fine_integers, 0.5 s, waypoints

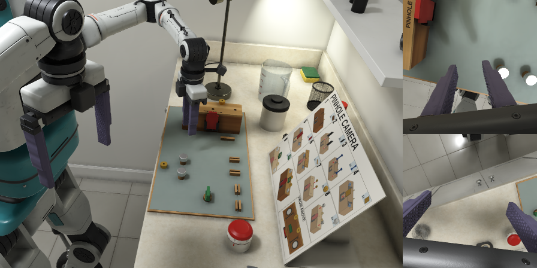R 312 -195 332, 0 0 -100, 29 96 0, 128. L 410 277 98, 0 1 -100, 56 -83 -1, 42. Base. Camera 612 -649 789, -14 78 -60, 97 23 8
31222,-19495,33199,-4620,-31048,-17,12800,40964,27661,9785,-29968,-9127,-102,4242,0,0,0

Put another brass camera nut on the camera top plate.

31229,-19490,33182,-4621,-31048,-28,12800,36366,16502,5957,-27788,-14576,21,4242,-13,0,0
